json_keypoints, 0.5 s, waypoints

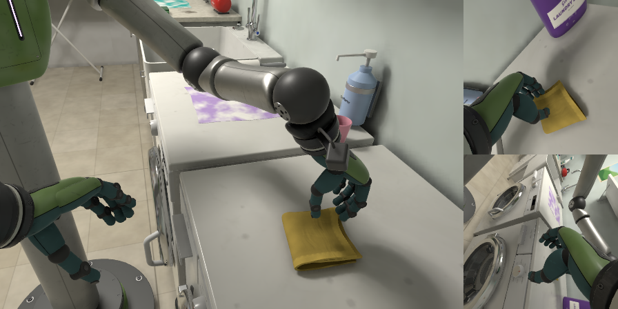R 522 -15 954, 27 38 -89, -70 71 9, 73, tips 15 3 124, 21 91 125, 4 90 125, -13 91 122, -27 93 108. L 690 300 923, -6 -8 -99, -61 -79 11, 33, tips 15 -23 124, 21 -71 125, 4 -71 125, -13 -72 121, -28 -73 110. Camera 829 -104 1300, -56 60 -57, 71 70 5
{"right": {"points": [489.6, -59.8, 1060.0, 554.4, -47.3, 949.6, 489.2, 18.2, 957.7], "thumb": [14.8, 2.8, 124.1], "index": [21.3, 90.7, 125.3], "middle": [3.7, 90.4, 125.1], "ring": [-12.7, 90.8, 122.0], "little": [-27.3, 92.5, 108.0]}, "left": {"points": [697.5, 309.6, 1042.0, 673.6, 278.6, 925.5, 705.9, 320.4, 919.9], "thumb": [14.8, -23.0, 124.5], "index": [21.3, -71.1, 125.4], "middle": [4.3, -71.2, 125.3], "ring": [-12.6, -71.8, 121.5], "little": [-27.6, -73.3, 109.6]}}

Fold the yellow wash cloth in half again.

{"right": {"points": [489.6, -59.8, 1060.0, 554.6, -47.4, 949.6, 489.0, 18.4, 957.7], "thumb": [15.0, 2.4, 124.1], "index": [21.2, 90.5, 125.3], "middle": [3.7, 90.6, 125.1], "ring": [-12.7, 91.0, 122.0], "little": [-27.2, 92.7, 108.2]}, "left": {"points": [687.8, 296.9, 1062.3, 668.1, 271.5, 941.9, 709.1, 324.5, 942.7], "thumb": [14.7, -15.5, 124.5], "index": [21.3, -77.6, 125.4], "middle": [4.3, -77.7, 125.3], "ring": [-12.6, -78.2, 121.5], "little": [-27.6, -80.1, 109.6]}}
